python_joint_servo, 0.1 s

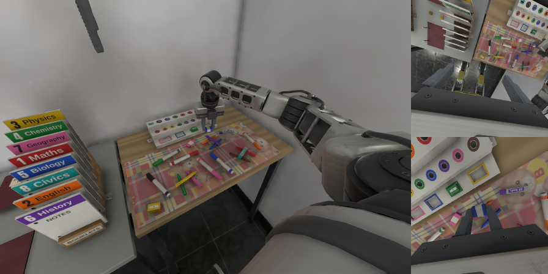R joints 66 51 -61 75 -112 89 -138, 541 -374 66, 12 -5 -99, -38 -92 0, 31. L joints 131 1 -96 55 -53 109 -122, 433 -11 420, 0 0 -100, 0 -100 0, 110. Torso joints 338. Base. Head -36 40. Camera 109 -50 460, 62 -45 -64, -58 -81 0
right.servo_j([1.143, 0.883, -1.068, 1.303, -1.958, 1.557, -2.414])
right.gripper.move(0.031)
left.servo_j([2.287, 0.020, -1.679, 0.960, -0.917, 1.897, -2.131])
left.gripper.move(0.110)
torso.move(0.338)
base.move(0.000, 0.000, 0.000)
head.move(-0.621, 0.698)

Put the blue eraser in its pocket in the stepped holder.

right.servo_j([1.205, 0.716, -1.105, 1.151, -1.992, 1.541, -2.526])
right.gripper.move(0.027)
head.move(-0.622, 0.696)
